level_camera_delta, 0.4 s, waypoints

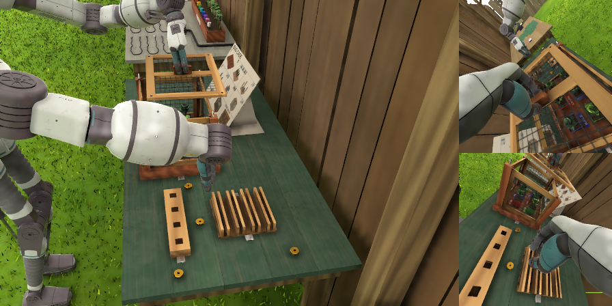R -39 764 923, 0 100 1, -2 -1 100, 18, tips 21 39 153, 34 77 155, 9 77 155. L -160 615 1426, 20 98 4, -20 0 98, 14, tips 22 -40 153, 34 -75 155, 9 -76 154. Base. Camera 939, 2 58 82, 100 -3 0

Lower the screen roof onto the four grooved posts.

R500500500500500500501t500500500m500501500 L506499482500500499486t503479493i498513496m499509496 B500500500
